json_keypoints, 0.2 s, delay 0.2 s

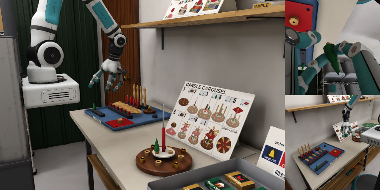R 359 183 254, -20 23 -95, -81 51 30, 131, tips 0 -43 146, 16 -4 148, 52 72 147, -52 72 147, -14 -4 147. Base. Camera -19 -1116 506, 40 89 -22, 91 -41 -2
{"arm": {"points": [383.9, 155.5, 368.4, 420.6, 144.8, 231.8, 298.4, 222.0, 276.7], "thumb": [0.0, -42.7, 146.4], "index": [15.6, -4.2, 147.6], "middle": [52.5, 72.1, 146.6], "ring": [-52.4, 72.2, 146.6], "little": [-14.5, -4.0, 147.2]}, "base": [0.0, 0.0, 0.000]}

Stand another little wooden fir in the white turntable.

{"arm": {"points": [391.4, 40.7, 392.5, 425.6, 24.6, 255.6, 315.7, 118.8, 301.2], "index": [10.5, -3.5, 145.1], "middle": [52.6, 72.4, 146.5], "ring": [-52.6, 72.4, 146.4], "little": [-8.9, -3.3, 144.8]}, "base": [-0.2, 0.2, 0.000]}
